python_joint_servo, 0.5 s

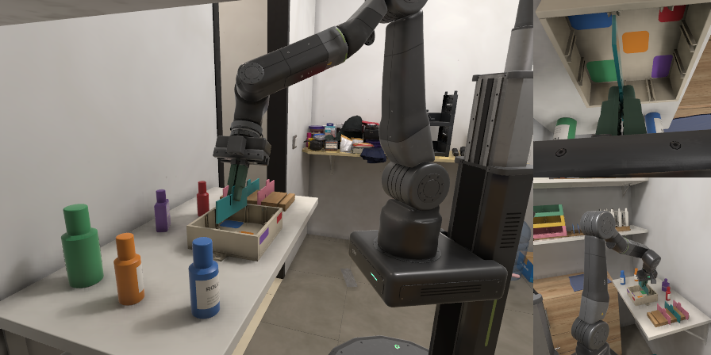R joints -8 20 92 29 55 109, 513 93 92, 20 43 -88, -90 43 0, 2. Torso joints 371. Camera 517 708 284, -11 -96 -25, -99 11 0
arm.servo_j([-0.133, 0.352, 1.611, 0.507, 0.956, 1.899])
arm.gripper.move(0.002)
torso.move(0.371)

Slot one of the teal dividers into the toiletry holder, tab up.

arm.servo_j([-0.154, 0.374, 1.616, 0.453, 0.944, 1.942])
arm.gripper.move(0.000)
